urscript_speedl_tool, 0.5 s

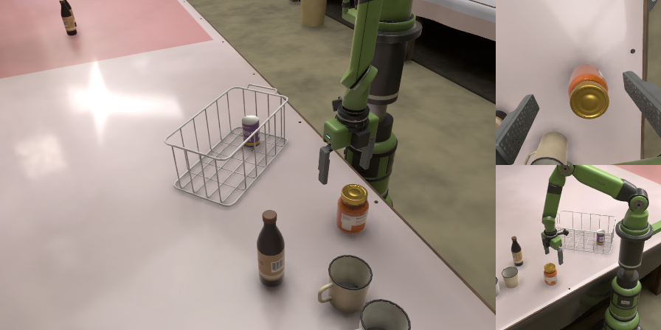R 188 574 739, -2 100 5, 90 0 43, 104. Camera 723, -3 59 80, 100 6 0

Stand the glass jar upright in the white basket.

speedl(in_tool([-0.050, 0.007, 0.026, -0.01, -0.05, -0.08]), a=5)
rq_move(0)
